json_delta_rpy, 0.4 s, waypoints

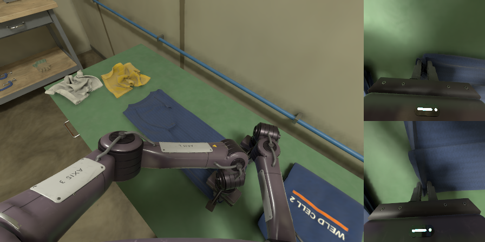R 474 -289 816, 1 0 -100, 70 71 1, 14. L 323 -142 816, 1 0 -100, 70 71 1, 14. Base. Head 0 52. Camera 129 -1 1535, 61 0 -79, 0 -100 0

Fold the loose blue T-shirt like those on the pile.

{"right": {"position": {"x": -1.5, "y": -0.8, "z": -3.8}, "rotation": {"roll": -0.1, "pitch": 0.6, "yaw": 0.0}, "grip": 0.06}, "left": {"position": {"x": -1.4, "y": -1.1, "z": -1.4}, "rotation": {"roll": -0.3, "pitch": 0.0, "yaw": 0.0}, "grip": 0.06}}
